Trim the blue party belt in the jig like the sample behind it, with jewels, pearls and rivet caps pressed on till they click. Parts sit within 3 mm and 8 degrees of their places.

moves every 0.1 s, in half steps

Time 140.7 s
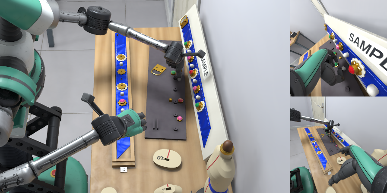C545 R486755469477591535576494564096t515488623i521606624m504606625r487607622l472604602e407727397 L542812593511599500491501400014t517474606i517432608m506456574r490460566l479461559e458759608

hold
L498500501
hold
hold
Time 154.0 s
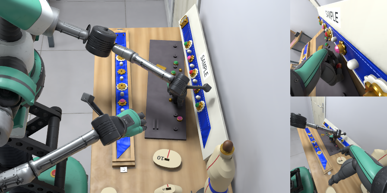C545 R486755469477591535576494564096t515488623i521606624m504606625r487607622l472604602e407727397 L541822562501600501491501400007t517470606i518439608m506457573r490460565l479461558e464760577

L500492500t501492497i502509496m500500497r500500497l501499497
L500484500m500500497r500500497
L498470501m500500497l500500498e505486519
L494456502500502500500m500500497r500500497l500500498
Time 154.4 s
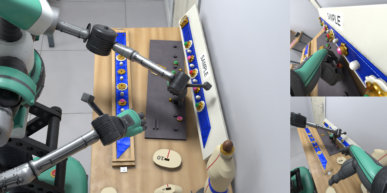C545 R486755469477591535576494564096t515488623i521606624m504606625r487607622l472604602e407727397 L541819561501600501491501400006t518469607i519439608m507456569r491460561l479460555e465758579

L479440506500506500500
L460434511500510500500m500500497r500500497l500499498
L435448520500512500500
L416468526500514500500m500500497r499499498l500499498e475494609
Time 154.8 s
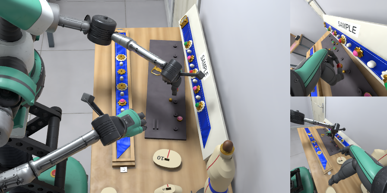C545 R486755469477591535576494564096t515488623i521606624m504606625r487607622l472604602e407727397 L533807564502600501484501401006t518469607i519439608m507456565r491460558l479460553e463759594

L404486527501516502500e473472611
L398496529499518502500e468470600
L398500529499518504500m500499499r500499499l500499499e461478590
L400500528499518502500e458482578
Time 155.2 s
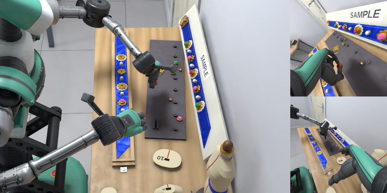C545 R486755469477591535576494564096t515488623i521606624m504606625r487607622l472604602e407727397 L512805570502600500472501404007t518469607i519439608m507456563r490459557l478459551e456754617

L399500526501518502500e457476570
L401500526501516502500r500498499e460462563
L409500524499514502500e465454553
L419504523499512502500e467458545
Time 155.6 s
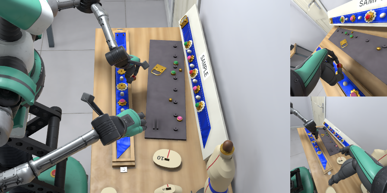C545 R486755469477591535576494564096t515488623i521606624m504606625r487607622l472604602e407727397 L491805576502600500460501408007t518469607i519439608m507455563r490457556l478458551e448746631

L440510517501508504500e475478530
L461514511501504502500e483496515
L481518505501502502500
L494518502
